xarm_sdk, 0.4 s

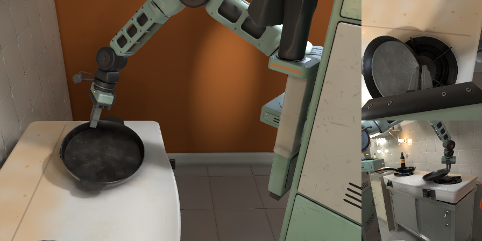R 774 217 911, 10 36 -93, 91 -40 -5, 5. Camera -111 766 1517, 58 -64 -51, -73 -68 2
arm.set_servo_cartesian([774.3, 217.0, 911.0, -176.6, -21.7, 65.2])
arm.set_gripper_position(42)

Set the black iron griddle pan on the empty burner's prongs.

arm.set_servo_cartesian([842.6, 183.9, 906.3, -169.0, -21.6, 61.4])
arm.set_gripper_position(0)
